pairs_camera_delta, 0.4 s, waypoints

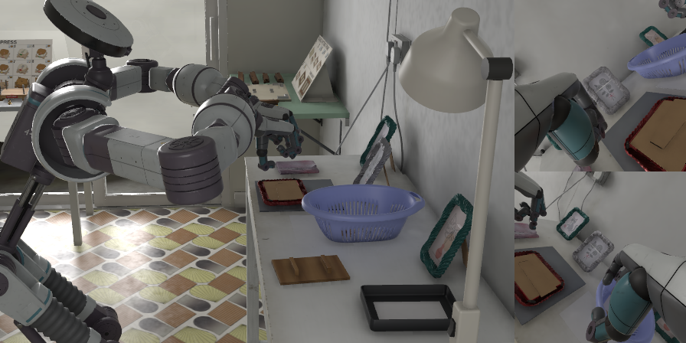R 72 -22 1974, 22 87 45, 84 -40 36, 29, tips 24 24 133, 24 92 135, 9 54 93. L 100 -80 2290, 40 90 17, -84 29 46, 0, tips 30 -55 100, 26 -60 154, 8 -54 93. Base. Camera 827, 0 -94 -34

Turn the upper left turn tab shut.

R: position x=+0 y=+0 z=+0 grip=+1 thumb thumb_x=+0 thumb_y=+0 thumb_z=+0 index index_x=+0 index_y=+0 index_z=+0 middle middle_x=+0 middle_y=+0 middle_z=+0 | L: position x=-49 y=+45 z=+2 thumb thumb_x=+0 thumb_y=+0 thumb_z=+0 index index_x=+0 index_y=+1 index_z=+0 middle middle_x=+0 middle_y=+0 middle_z=+0 | base forward=+0 left=+0 turn_left=+0.0
